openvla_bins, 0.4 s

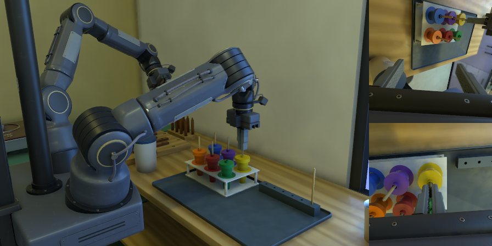R 196 77 1272, 4 96 28, 59 20 -78, 4. L -59 -81 1436, 41 86 -29, 42 -46 -78, 91. Base. Camera 1380, -4 -96 -28

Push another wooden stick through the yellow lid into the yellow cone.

128 129 129 128 128 128 42 128 128 128 128 128 128 211 128 128 128
